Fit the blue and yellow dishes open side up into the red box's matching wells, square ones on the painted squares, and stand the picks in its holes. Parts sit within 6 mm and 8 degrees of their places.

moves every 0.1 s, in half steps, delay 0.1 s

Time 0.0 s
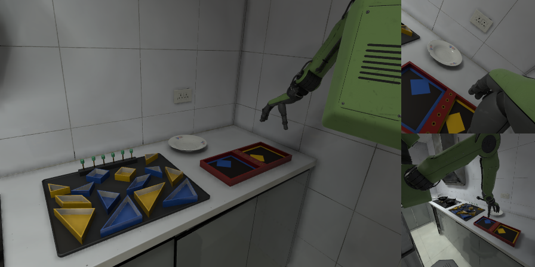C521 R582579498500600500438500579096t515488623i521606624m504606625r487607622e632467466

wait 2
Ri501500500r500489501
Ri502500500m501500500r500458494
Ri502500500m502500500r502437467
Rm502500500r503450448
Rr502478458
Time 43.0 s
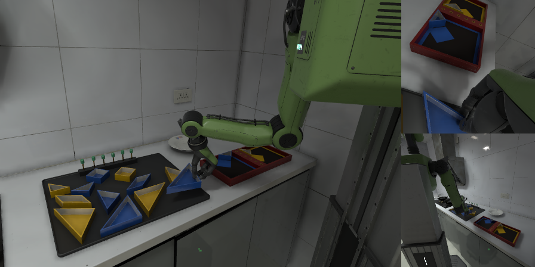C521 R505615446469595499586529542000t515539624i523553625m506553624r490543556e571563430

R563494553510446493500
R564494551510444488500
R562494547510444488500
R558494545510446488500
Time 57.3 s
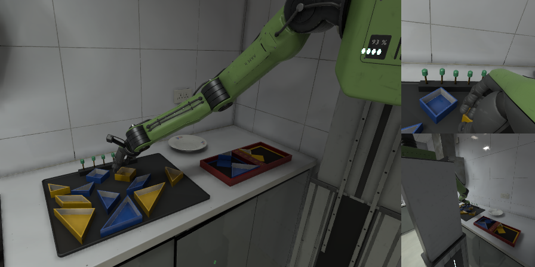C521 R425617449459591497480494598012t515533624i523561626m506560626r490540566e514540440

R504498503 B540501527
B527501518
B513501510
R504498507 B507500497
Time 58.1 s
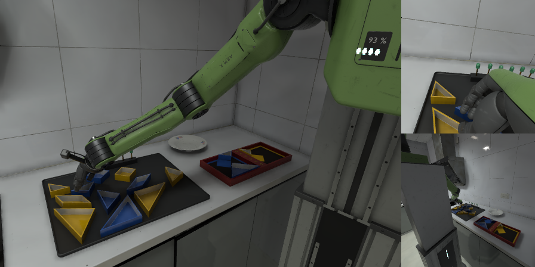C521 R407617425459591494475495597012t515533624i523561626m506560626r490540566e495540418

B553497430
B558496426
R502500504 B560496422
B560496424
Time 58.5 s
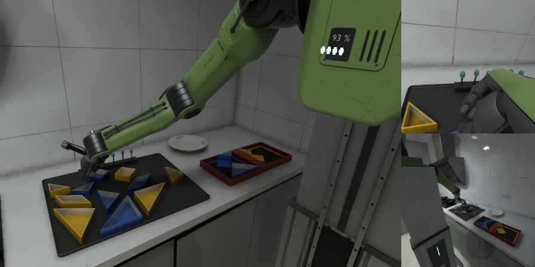C521 R405617442458591503494494600012t515533624i523561626m506560626r490540566e492540420

B557496427
B553497433
B546497443
B536498454
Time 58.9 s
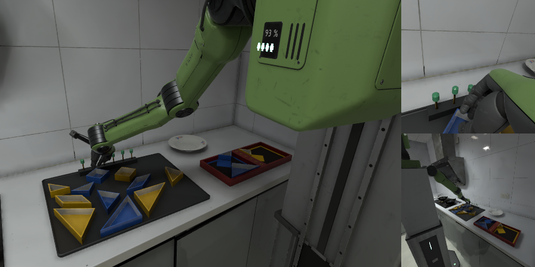C521 R408618464460591512517494598012t515533624i523561626m506560626r490540566e487540423

R503498501 B525499468
R502498499 B513499485
R501496497
hold
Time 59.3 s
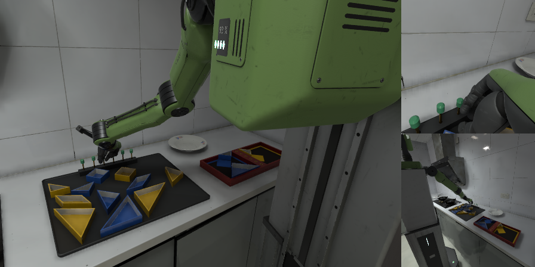C521 R410618472461591515525494597012t515533624i523561626m506560626r490540566e486540424

hold
hold
hold
R497514499497500499500 B500500500
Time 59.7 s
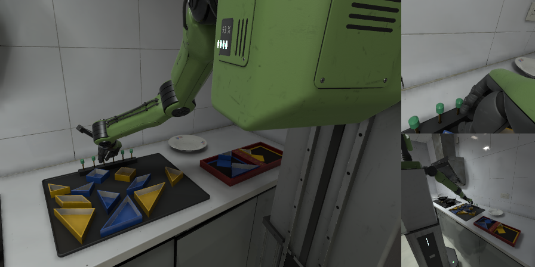C521 R410617472461591515525494597012t515533624i523561626m506560626r490540566e486540424

R497528499494500501500
R498536496491498500500
R496536493493498499500
R497536495493498499500
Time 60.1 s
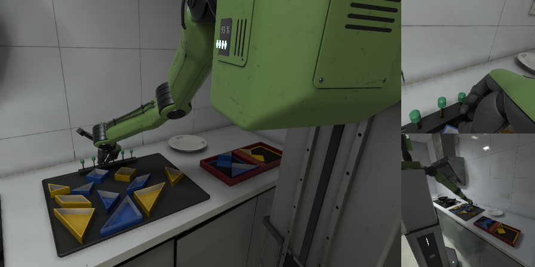C521 R410622471461591512524498597012t515533624i523561626m506560626r490540566e483542421

R499534498493500499500
R501528502494500501500
R501518502496500500500
R500510500
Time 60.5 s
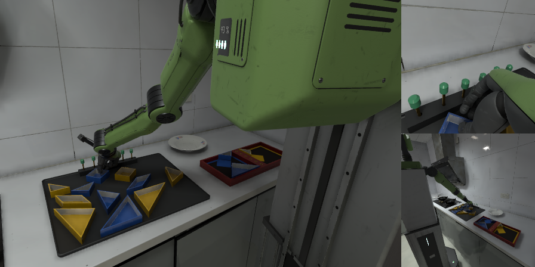C521 R409629471461592507523503597012t515533624i523561626m506560626r490540566e477543416

hold
hold
hold
hold
R503500501
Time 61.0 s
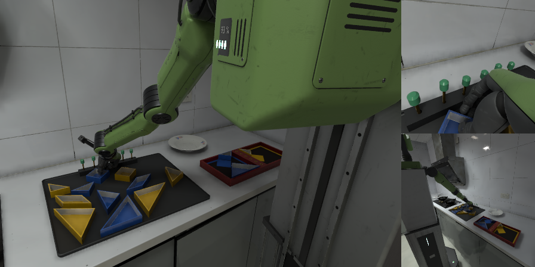C521 R409631471462592506523504597012t515533624i523561626m506560626r490540566e476543415

hold
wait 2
Rt500503501i500494500m500494500
hold
Rt500504500i500493499m500494499
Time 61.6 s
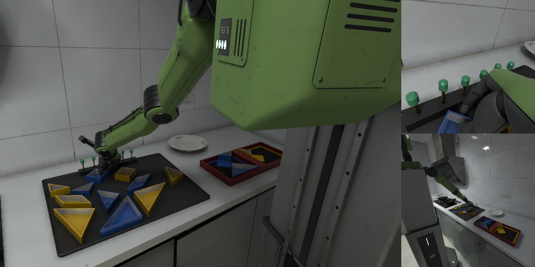C521 R409631471462592506523504597008t515534624i523558626m506557626r490540566e476543415

Rt500506499i500494499m500494499
Rt500506500m500496500
Rt500502500i500499500m500499500
Rt501507497i499498499m500498498r500500499
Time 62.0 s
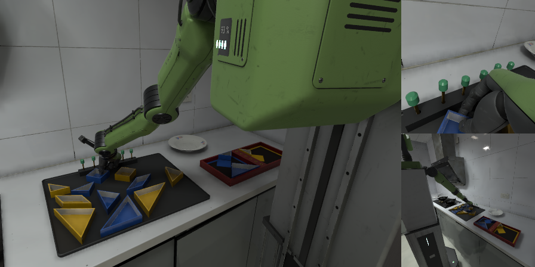C521 R409630471462592506523504597000t515537625i524552626m506553626r490540566e476543415

Rt502513494i499495497m499495496r500500497
Rt502514494i498494497m499494496
R500496500i498493497m499493497r500500497
R502482499r500500497e500482500
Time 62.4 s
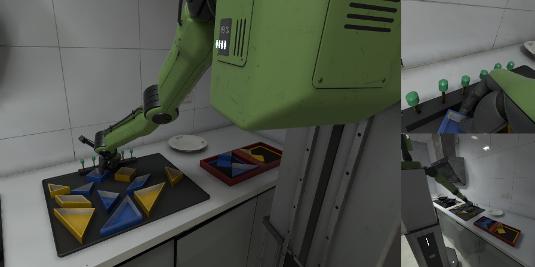C521 R409631471462592506523504597000t515539624i524552625m506553625r490540563e476543415

R500466500m500494497e499466498
R499458498r500500497e497458499
R502468499e500468500
R502484499i499494498r500501497e500484500
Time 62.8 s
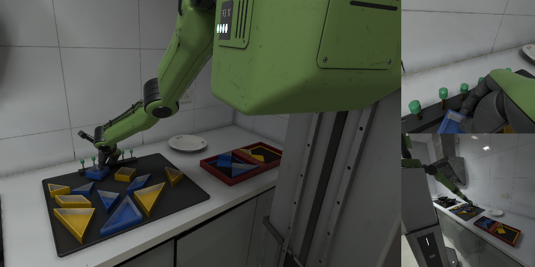C521 R409624471462592506523504597000t515538624i523552625m506552625r490540560e476536416

hold
hold
Rt501513496r500501498
hold
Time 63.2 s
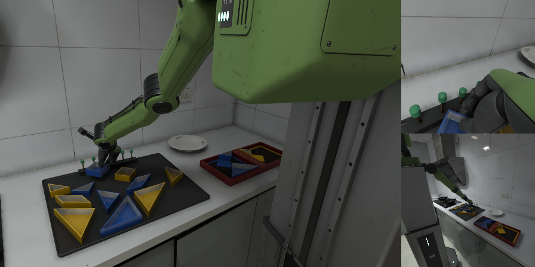C521 R410623471462592506523504597000t515538624i523552625m506552625r490541557e476536415

hold
hold
hold
R499494498
R499488498503500501500
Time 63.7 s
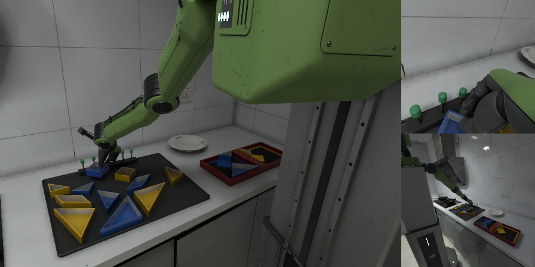C521 R409623471462592506523504597000t515538624i523552625m506552625r490542556e476536416

R501480497504500500500
R500474496504502500500
R500470487504512500500
R503470479503526501500
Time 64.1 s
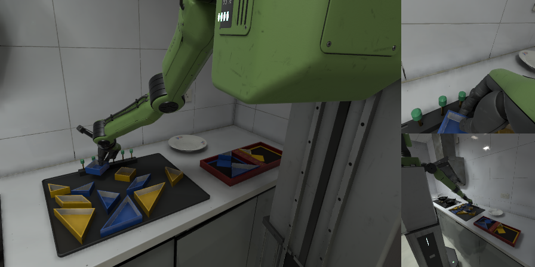C521 R410619471462592508524501597000t515538624i523552625m506552625r490542556e480536418

R508472467500538500500
R514474461500548500500
R524478459502552499500
R533484459502554499500
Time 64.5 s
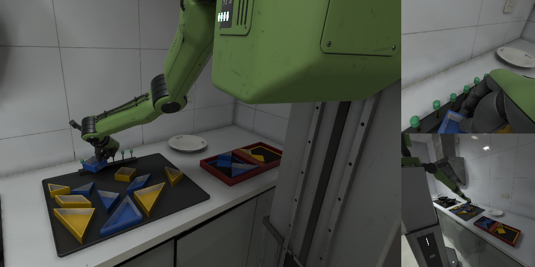C521 R412613464466592521552500586000t515538624i523552625m506552625r490542556e480537417

R539496458501550497500
R538506461502544499500
R535510467502536499500
R528508475503526501500
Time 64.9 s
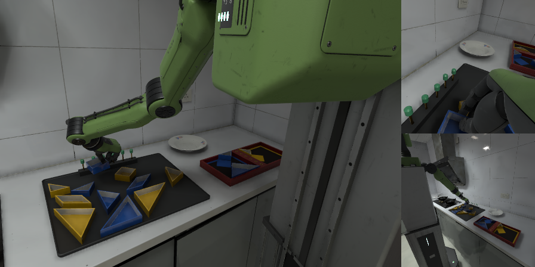C521 R419612457475592531575498566000t515538624i523552625m506552625r490542556e478539413

R514502484503514501500
hold
R500500500
R500500500499500498500
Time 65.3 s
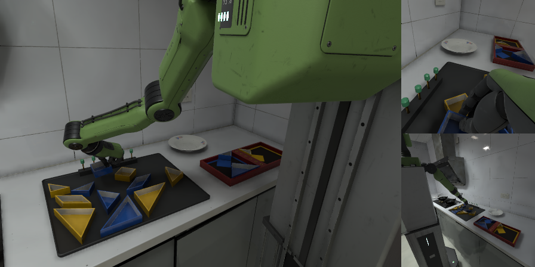C521 R423613454478591536583498556000t515538624i523552625m506552625r490542556e478540411

hold
hold
hold
hold
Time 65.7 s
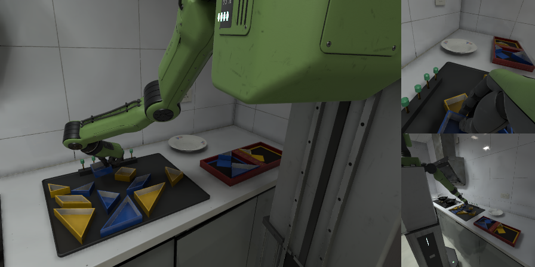C521 R423613454479591536583497556000t515538624i523552625m506552625r490542556e477540411

B496500500
B486500500
B475500500
B473500500
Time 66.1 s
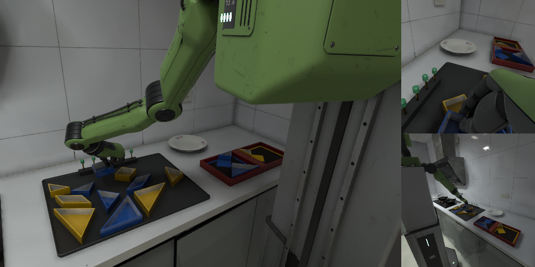C521 R425613455480591536583497556000t515538624i523552625m506552625r490542556e479540411

B483500499
B495500495
Rt502514495r500501500 B501500485
B502500473
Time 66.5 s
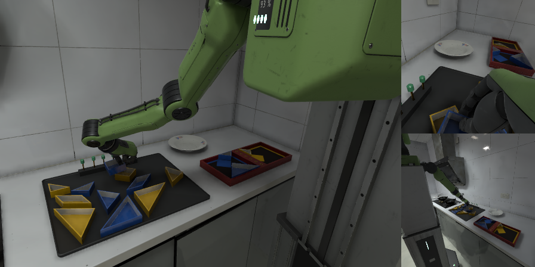C521 R434613458479591536583497555000t515538624i523552625m506552625r490542556e487540414

R500502500 B501500460
B500500448
R509498504 B499500438
B500500431
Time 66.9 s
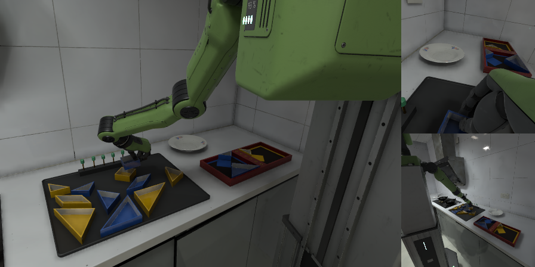C521 R449613471484591538589497545000t515538624i523552625m506552625r490543556e495540420

R497500499 B500500426
B500500422
B500500420
B500500419
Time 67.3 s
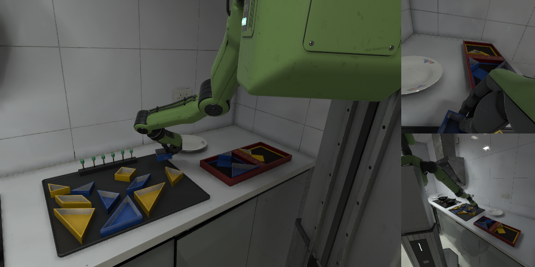C521 R480613490493591541597497524000t515538624i523552625m506552625r490543556e514540429

B500500422
B500500427
B500500434
B500500442
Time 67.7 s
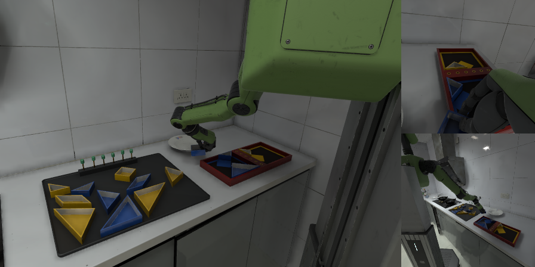C521 R520613501503591541600497500000t515538624i523552625m506552625r490543556e540540435

B500500452
B500500464
R497498499 B500500476
B500500489
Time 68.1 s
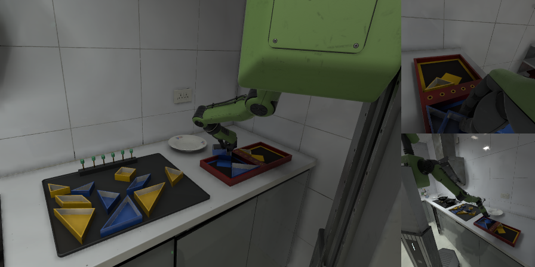C521 R539613504507591541599497489000t515538624i523552625m506552625r490543556e551540435

R495498498
hold
hold
hold
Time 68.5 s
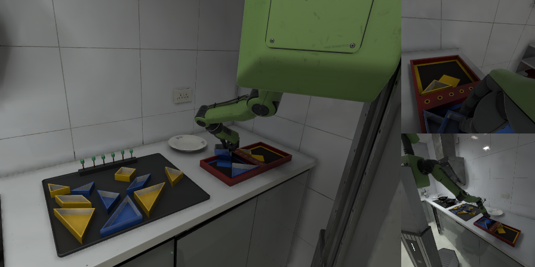C521 R539613503507591541599497488000t515538624i523552625m506552625r490543556e552540435

R506512495501500502500
R511526490504500504500
R513534487505500506500
R512532489504502507500
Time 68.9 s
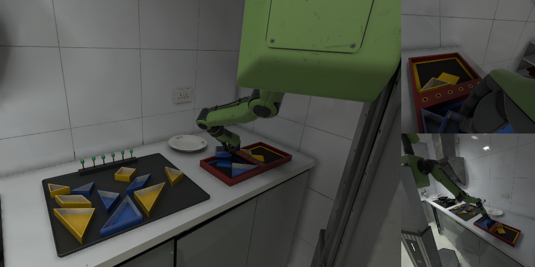C521 R540617502506590542599499488000t515538624i523552625m506552625r490543556e552541434

R509530491
R503528496500500504500
R500526500498500505500
R501524502498500505500
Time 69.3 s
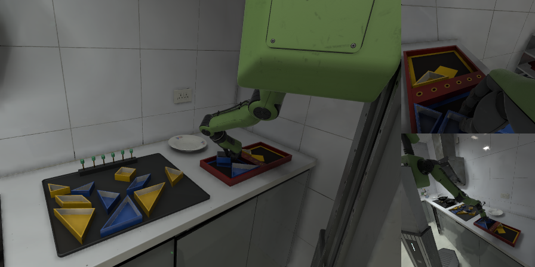C521 R542623501502590543599503488000t515538624i523552625m506552625r490543556e552542433

R501520502
R502516504500500504500
R503510505
R504504509
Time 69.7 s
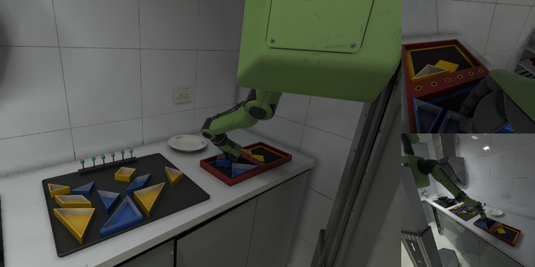C521 R542627502500591542599506488000t515538624i523552625m506552625r490543556e549542433

R505500511
R504500509
R503502505
R502506504499500503500
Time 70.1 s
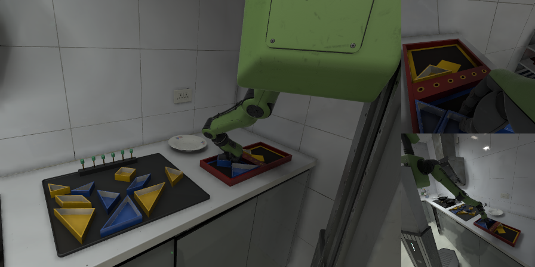C521 R543628504500591542599506487000t515538624i523552625m506552625r490543556e547541434

R501508502
R500506500
R499504498
hold
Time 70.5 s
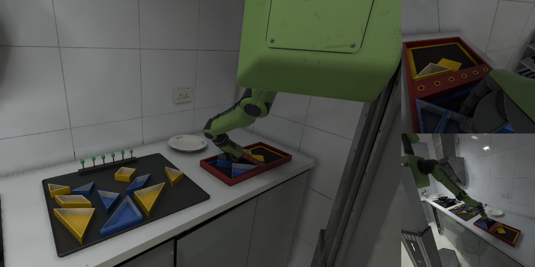C521 R543629504499591542599507487000t515538624i523552625m506552625r490543556e546541434

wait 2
Rt501507498i499497499m500497499
Rt501500500i500499500m500499500
Rt500498500i500502500m500502500
Rt500497500i500503500m500503500
Rt500497500i500504500m500504500
Rt500496500i500506500m500506500r500499502
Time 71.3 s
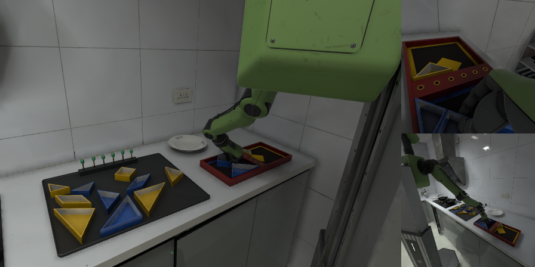C521 R543629504498591542599507487003t515536624i523554625m507554625r490543556e546541434

Rt500498500i500505500r500498506
Ri500504500r500497507
Rr500498506
Rm500501500r500499504
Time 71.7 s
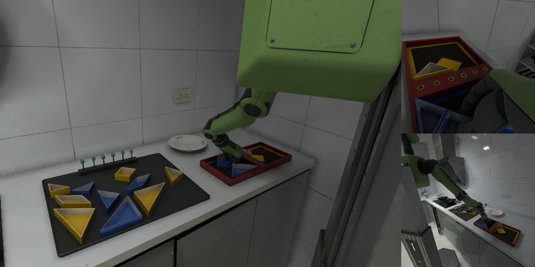C521 R543629504499591542599507487012t515533624i523560625m507560625r490540562e546541434

Rr500500503
hold
R500496500
R500488500501500497500
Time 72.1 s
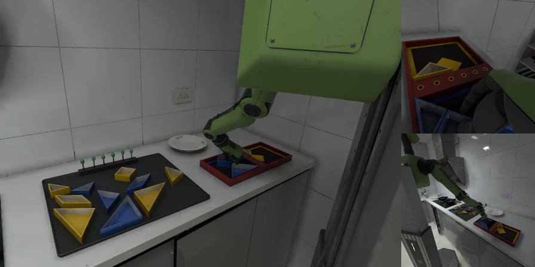C521 R543629504499591542599507487013t515533624i523561625m507561625r490540566e546541434

R500474500501500493500
R497458499502500490500
R494452501500494491500
R490456507496484491500
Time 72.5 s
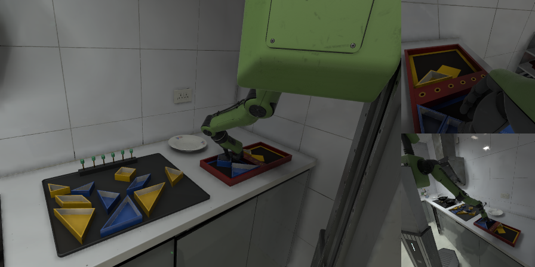C521 R543623504503590542599503488013t515533624i523561625m507561625r490540566e549541434

R486468516488470490500
R480480523482456491500
R477490525478446491500
R474496524477440489500
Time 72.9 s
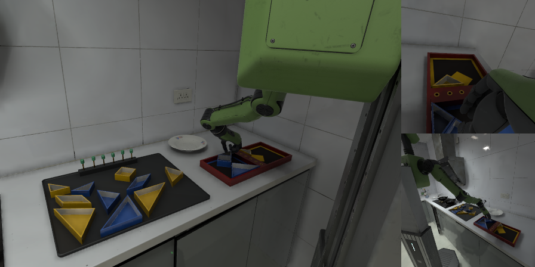C521 R539617508498595532598496518013t515533624i523561625m507561625r490540566e555539436

R475496522476438488500
R476498519478438487500
R474498515479438486500
R475500513481438485500
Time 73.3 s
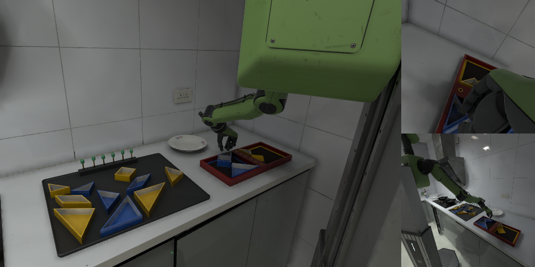C521 R534616511497599516584493555013t515533624i523561625m507561625r490540566e557538437

R476500510482436482500
R477502507484436481500
R477502507486436480500
R479502506490436480500
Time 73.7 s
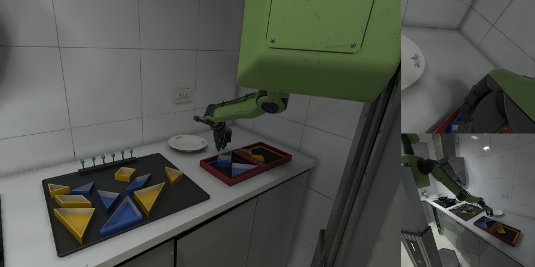C521 R529617512507600503544494589013t515533624i523561625m507561625r490540566e559538437

R480502505492440479500
R481502503493446481500
R484502504496456484500
R487502502498466487500
